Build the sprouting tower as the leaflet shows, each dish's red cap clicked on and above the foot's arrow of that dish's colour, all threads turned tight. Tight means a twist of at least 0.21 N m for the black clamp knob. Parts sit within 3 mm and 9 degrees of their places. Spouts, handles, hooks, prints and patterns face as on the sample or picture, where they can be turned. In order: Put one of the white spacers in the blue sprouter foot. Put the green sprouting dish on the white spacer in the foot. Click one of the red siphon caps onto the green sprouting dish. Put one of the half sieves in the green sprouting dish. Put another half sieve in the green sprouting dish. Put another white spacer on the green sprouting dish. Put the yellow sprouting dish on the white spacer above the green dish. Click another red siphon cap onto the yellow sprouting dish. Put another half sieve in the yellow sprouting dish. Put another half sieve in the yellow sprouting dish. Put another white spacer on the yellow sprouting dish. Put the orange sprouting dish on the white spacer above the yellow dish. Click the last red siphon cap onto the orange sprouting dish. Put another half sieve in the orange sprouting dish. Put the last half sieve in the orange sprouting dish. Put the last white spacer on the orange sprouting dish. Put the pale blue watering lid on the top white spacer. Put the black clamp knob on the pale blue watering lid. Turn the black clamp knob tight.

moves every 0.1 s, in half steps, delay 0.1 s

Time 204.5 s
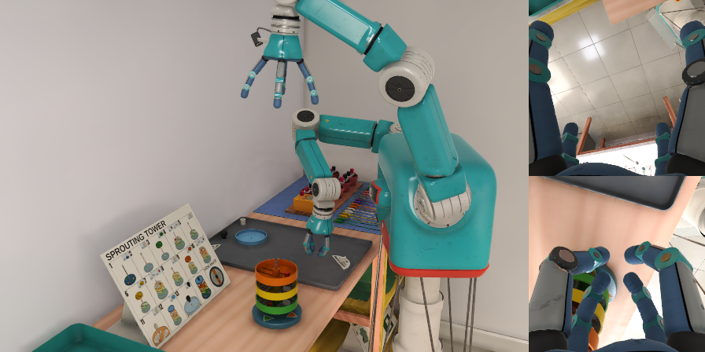C518 R539694638489599507552512415024t500482623i519500623m500518623r482500623e533607696 L507552533490600501509499600126t500573623i573500623m500427623r427500623e569542520

R550534586499476492500
R548534586499476494500
R548534586499476494500
R550534588499476494500
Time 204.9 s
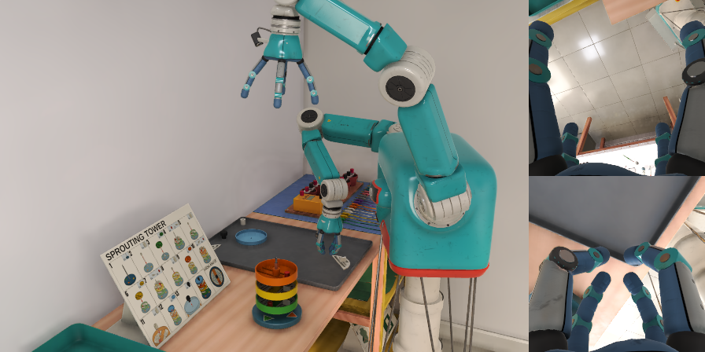C518 R550702657493600504567508426024t500482623i518500623m500518623r482500623e540610713 L507552533490600501509499600126t500573623i573500623m500427623r427500623e569541520

R550534588499476494500
R550534586499476494500
R549532582497478493500
R544528575497480493500e571506565
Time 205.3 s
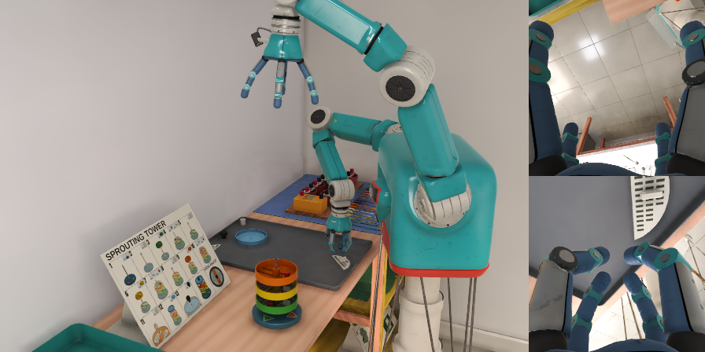C518 R561710676497600502580503439024t500482623i518500623m500518623r482500623e552612730 L507552533490600501509499600126t500573623i573500623m500427623r427500623e569541520

R534522560499484496500e565510554
R522514540500490498500e545508535
R513506522500494498500e528506518
R505502509e509500507
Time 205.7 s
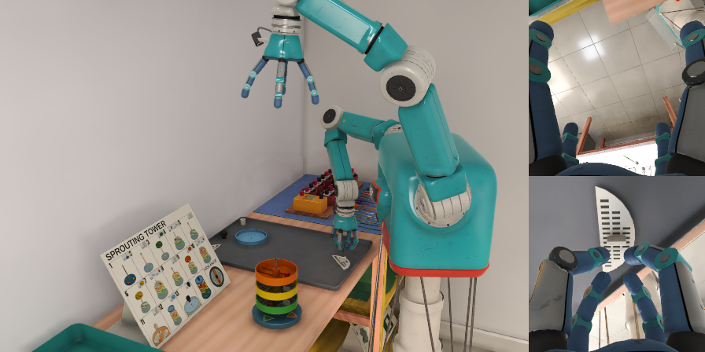C518 R568715687500600500585500448024t500482623i518500623m500518623r482500623e565613741 L507552533490600501509499600126t500573623i573500623m500427623r427500623e570541520

Re500502500
hold
hold
R500510500
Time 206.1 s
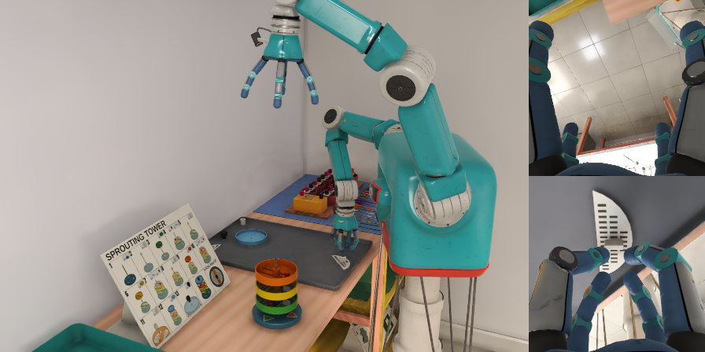C518 R568715688500600500586500449024t500482623i518500623m500518623r482500623e567613742 L507552533490600501509499600126t500573623i573500623m500427623r427500623e570541520

R498524502
R496532501
R496534499
R498530500
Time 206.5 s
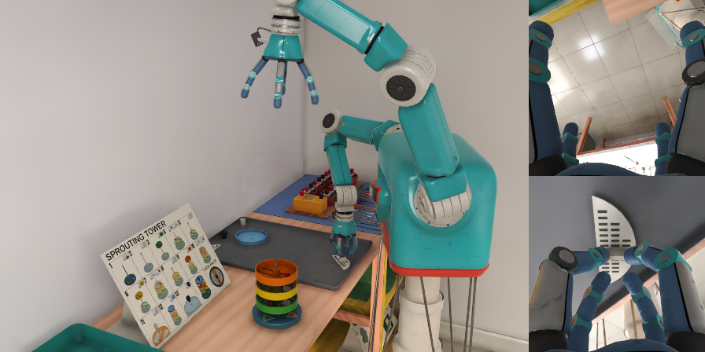C518 R567721688500600500586500448024t500482623i518500623m500518623r482500623e565617742 L507552533490600501509499600126t500573623i573500623m500427623r427500623e570541520

R500522500
R500512500
hold
hold
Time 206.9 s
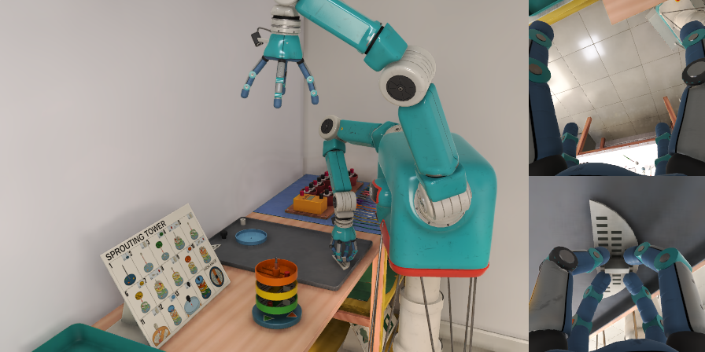C518 R567725688500600500586500448024t500482623i518500623m500518623r482500623e564621740 L507552533490600501509499600126t500573623i573500623m500427623r427500623e570541520

Rt500504500i497500500m500497500r504500500
Rt500505500i496500500m500496500r505500500
Rt500505500i496500500r505500500
Rt500505500i496500500m500496500r506500500
Rt500505500i496500500m500496500r505500500
